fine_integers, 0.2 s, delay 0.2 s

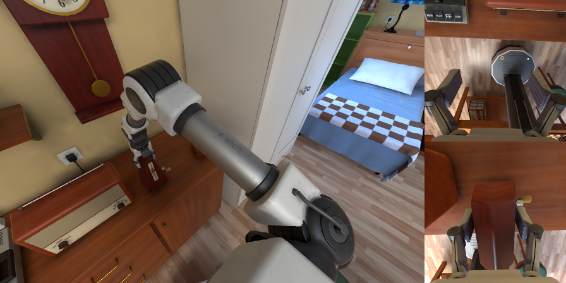R 679 -180 186, 17 0 -98, -1 -100 0, 60. L 564 248 364, 0 0 -100, 0 -100 0, 96. Camera 117 -57 779, 51 -50 -69, -70 -72 0
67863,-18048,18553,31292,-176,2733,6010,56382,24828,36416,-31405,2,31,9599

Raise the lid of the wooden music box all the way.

69216,-16270,18782,31296,-169,2760,5055,56411,24838,36379,-31407,6,15,9600
